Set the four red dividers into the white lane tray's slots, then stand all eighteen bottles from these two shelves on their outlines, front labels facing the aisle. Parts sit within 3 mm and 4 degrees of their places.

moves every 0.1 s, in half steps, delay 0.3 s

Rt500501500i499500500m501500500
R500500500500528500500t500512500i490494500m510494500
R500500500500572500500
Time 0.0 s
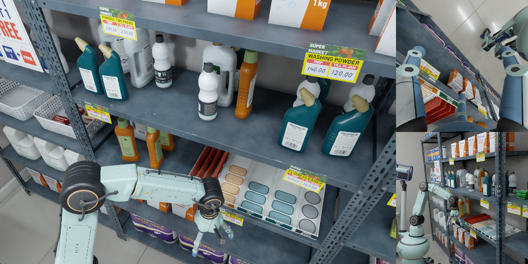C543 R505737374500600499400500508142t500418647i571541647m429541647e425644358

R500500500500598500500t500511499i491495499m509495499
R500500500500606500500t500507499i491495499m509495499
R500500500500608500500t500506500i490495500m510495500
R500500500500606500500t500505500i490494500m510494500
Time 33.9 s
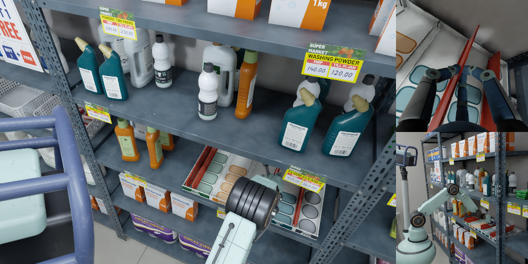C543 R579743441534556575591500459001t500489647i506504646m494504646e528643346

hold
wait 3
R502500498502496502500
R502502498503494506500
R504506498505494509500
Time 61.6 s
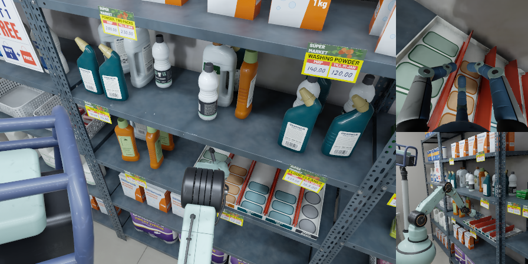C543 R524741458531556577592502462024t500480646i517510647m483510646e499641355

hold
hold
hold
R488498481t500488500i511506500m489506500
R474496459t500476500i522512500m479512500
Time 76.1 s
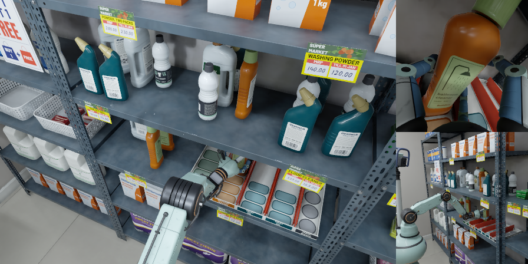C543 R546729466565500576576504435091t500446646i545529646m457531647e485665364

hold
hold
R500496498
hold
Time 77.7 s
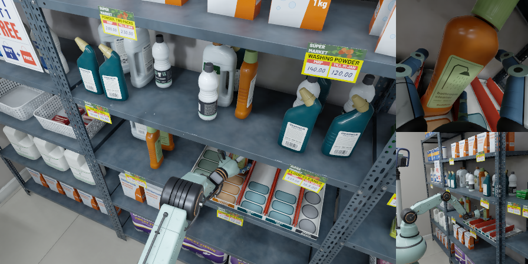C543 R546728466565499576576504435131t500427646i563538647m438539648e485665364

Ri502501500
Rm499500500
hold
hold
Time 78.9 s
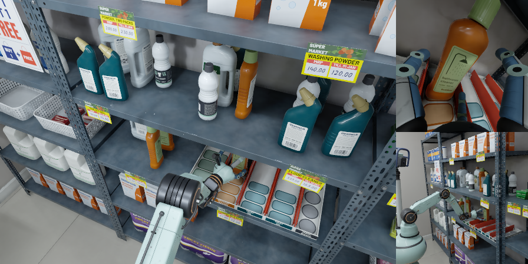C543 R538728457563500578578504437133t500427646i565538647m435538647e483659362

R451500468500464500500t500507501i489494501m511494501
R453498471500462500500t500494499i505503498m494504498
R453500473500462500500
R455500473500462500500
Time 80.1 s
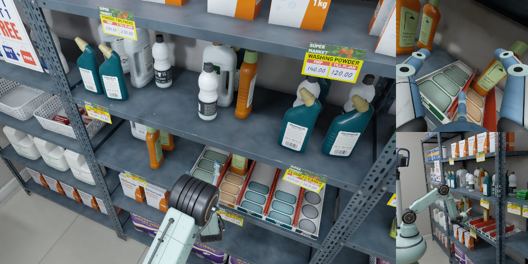C543 R503728435492500600600504508130t500427647i563536647m437536647e493646351

R454504475500462500500
R454504475500462500500
R454504475500462500500
R454504475500462500500
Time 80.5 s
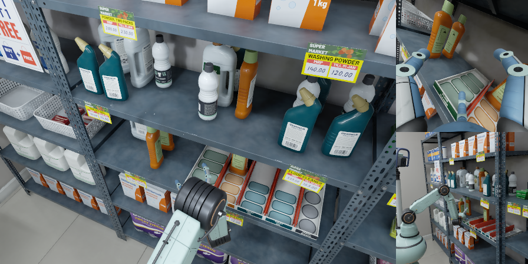C543 R492729429465500594594503535130t500427647i563536647m437536647e498646349

R456502475500462500500
R458502475500466498500
R460504478500468498500
R464504482500470500500
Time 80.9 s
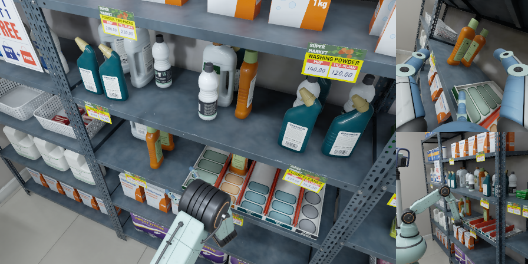C543 R481730423440500580580503560130t500427647i563536647m437536647e500648349

R468502484500474500500
R473502487500478500500
R479500490500484500500
R489500493
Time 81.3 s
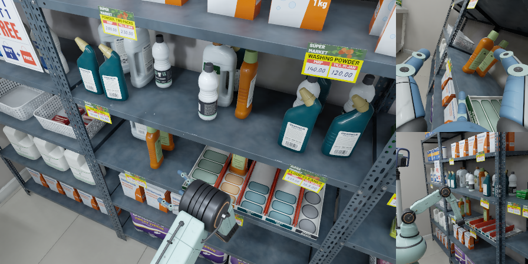C543 R472730418423501564564503577130t500427647i563536647m437536647e500650350

hold
hold
hold
hold
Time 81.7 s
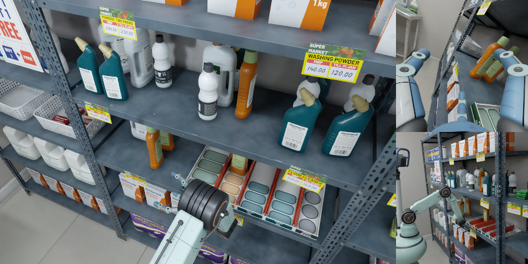C543 R468731415418501557557503582130t500427647i563536647m437536647e499651351

hold
R500500502
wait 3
B500502500
B501508500
R500500502500498500500 B501517501
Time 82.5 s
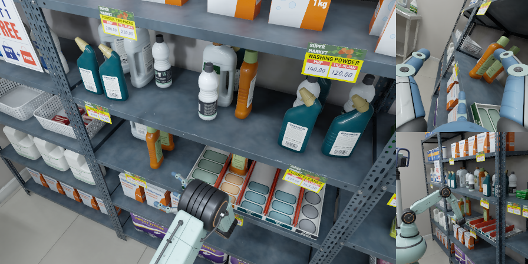C543 R468731416418501557557503582130t500427647i563536647m437536647e499651351

R496502504 B501524501
R494502501500500500500 B501526501
B502525501
B501519501
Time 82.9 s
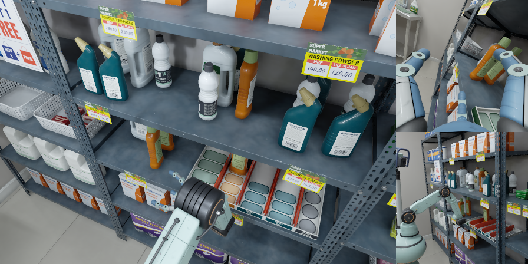C543 R464731418417501556556503583130t500427647i563536647m437536647e496652353

R504500500 B501511500
hold
hold
hold
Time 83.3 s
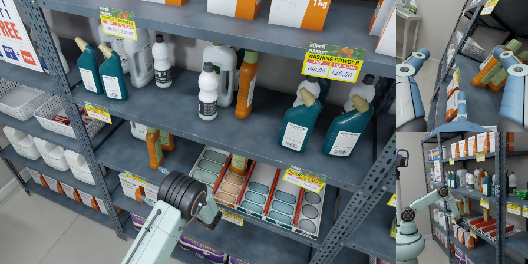C543 R454731423417501556556503583130t500427647i563536647m437536647e487652358

hold
hold
hold
hold
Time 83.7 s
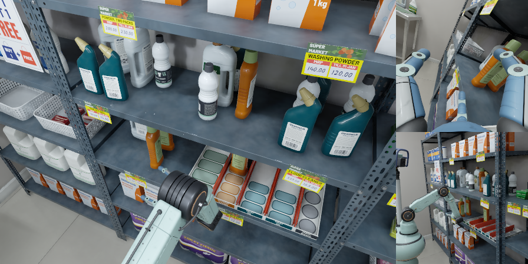C543 R455731423417501556556503583130t500427647i563536647m437536647e486652358

R502500520
R503500545
R505500569
R505500587
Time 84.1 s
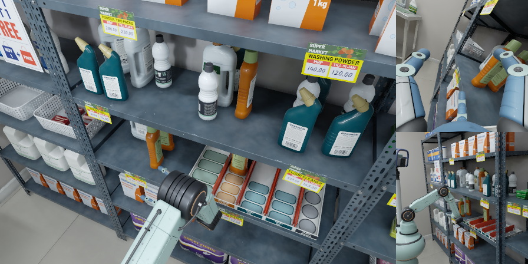C543 R455731423417501556556503583130t500427647i563536647m437536647e486652358

R506500595
R507500597
R508498595
R505498587
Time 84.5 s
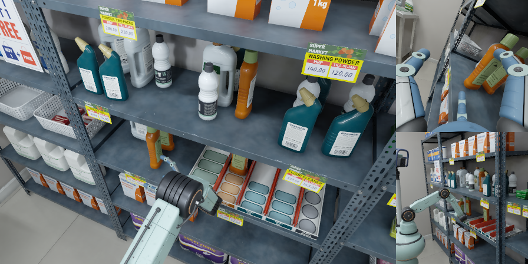C543 R456731440417501556556503583130t500427647i563536647m437536647e484657363

R503500567
R503500545
R502500522
hold
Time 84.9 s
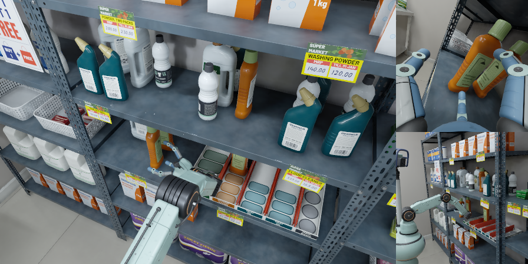C543 R457730459417501556556503583130t500427647i563536647m437536647e481669368

hold
R500498500
hold
hold
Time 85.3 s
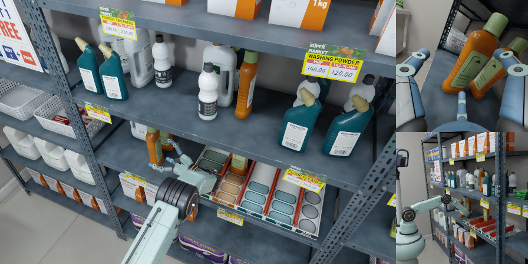C543 R458731464417501556556503583130t500427647i563536647m437536647e481673370

hold
R501500524
R503500549
R499502560
R493502566502502500500
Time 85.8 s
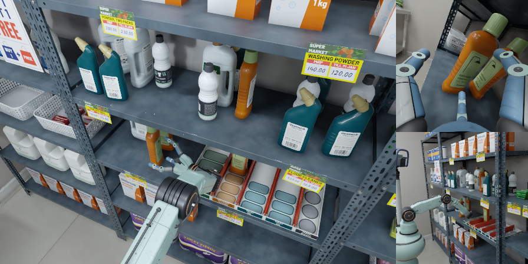C543 R458730464417501556556502582130t500427647i563536647m437536647e481673370

R478500556
R465500542
R462500532
R467500523
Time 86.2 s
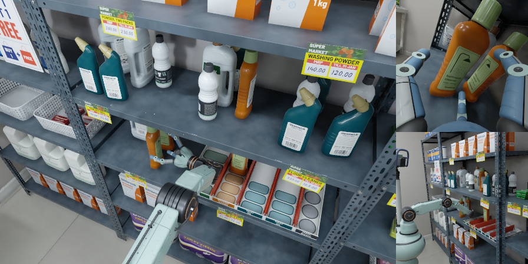C543 R457730476417501556556502583130t500427647i563536647m437536647e479685373

R483498512
R494500503
R500502500
hold
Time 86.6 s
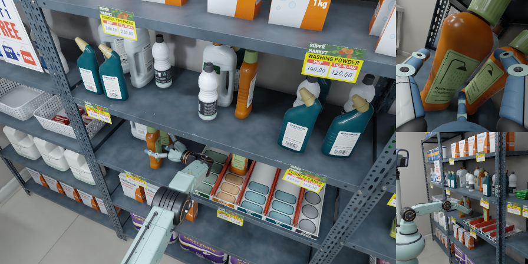C543 R450730484418501557557502582130t500427647i563536647m437536647e474692375

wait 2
Rt500514502i487493502m513492502
Rt500516502i486492502m515492502
Rt500514501i487492501m514492501
Rt500511499i490494499m510494499
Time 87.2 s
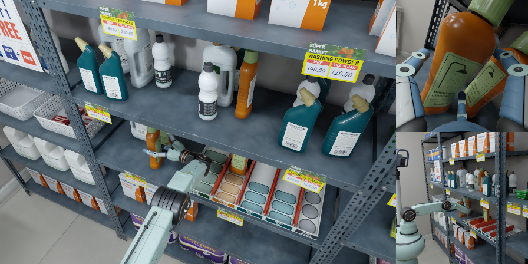C543 R449730484418501557557502582130t500427647i563536647m437536647e473692375

Rt500512499i491494498m508495498
Rt500515499i490493498m508494498
Rt500521499i488490498m510492498
Rt500526498i486486498m512489498
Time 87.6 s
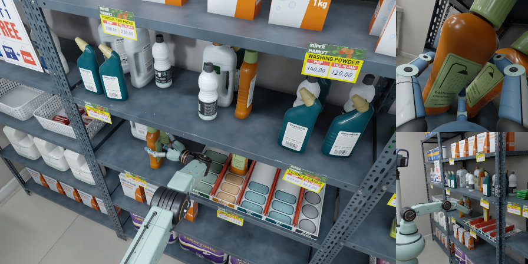C543 R449730484418501557557502582102t500439648i551530648m451529648e473692375

Rt500530497i485483498m514485498
Rt500533496m515481497
hold
hold
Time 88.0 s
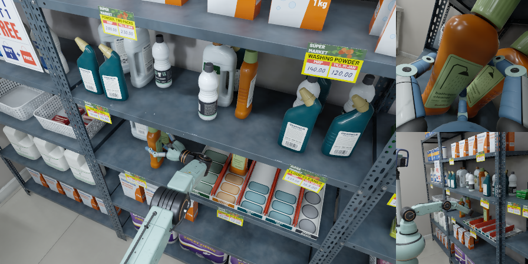C543 R449730484418501557557502582094t500442647i545530646m455529646e473692375

R500498500t500510498m503494500
R500496500t500515497m505490500
R500492500t500520496m507485500
R500488498t500527496m510482499
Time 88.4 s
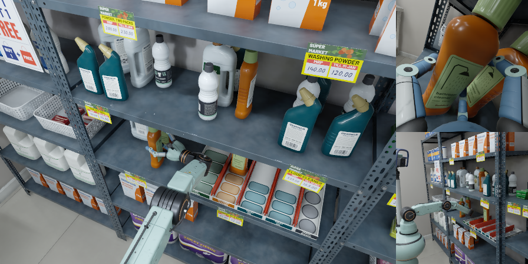C543 R449730484418501557557502582093t500444648i545530646m455529646e473692375

R500482498502500500500t500534495m513480498
R500478498t500534494m515480497
hold
R500492498
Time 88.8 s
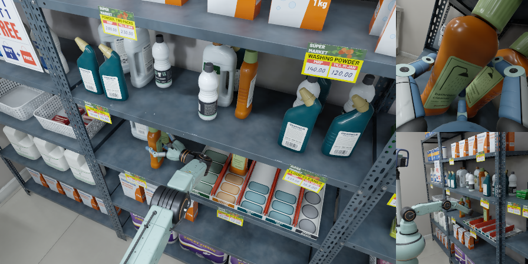C543 R449729484418501557557502582093t500443646i542530647m453527647e473690375

hold
hold
hold
hold
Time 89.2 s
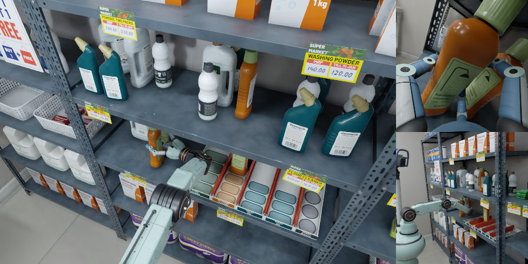C543 R449727484418500557557501582091t500445646i541532647m453527647e473688375

hold
R498498498
hold
hold
